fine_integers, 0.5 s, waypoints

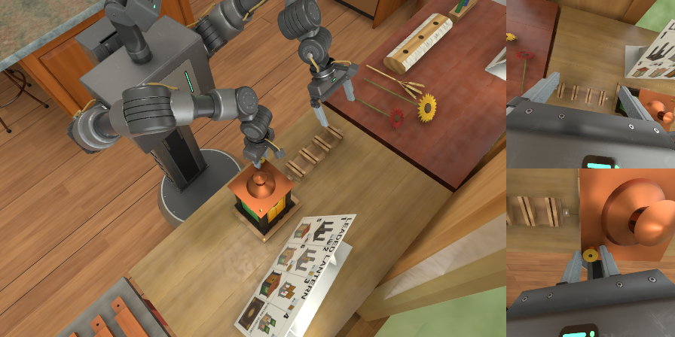R 463 50 196, 0 0 -100, 19 -98 0, 34. L 589 261 345, 47 0 -88, -6 -100 -3, 110. Base. Camera 854 -311 1142, -36 30 -88, 75 66 -8
46304,5032,19620,31253,2942,-39,3372,58907,26114,34474,-30301,1078,-7605,10975,0,0,0

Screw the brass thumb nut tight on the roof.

46328,5037,19596,24545,19579,-22,3372,58920,26078,34462,-30297,1082,-7602,10975,-10,1,-5
